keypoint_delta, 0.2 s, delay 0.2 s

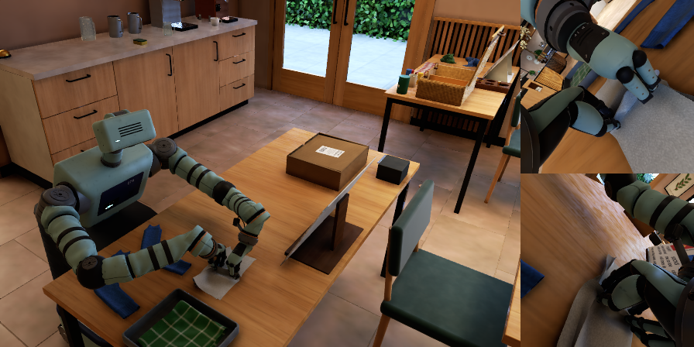R -120 955 1037, 1 100 0, 56 -1 83, 0, tips 13 32 104, 18 44 103, 4 43 106. L -58 955 998, 0 100 0, 54 0 84, 0, tips 15 -30 105, 18 -41 105, 4 -40 105. Base. Camera 968, 1 50 87, 100 -2 0

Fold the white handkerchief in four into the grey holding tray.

R501487499496501496501501504t505532482i498484492m501485492 L501487499500500501500500501t503463479i497523486m501511493 B500500500
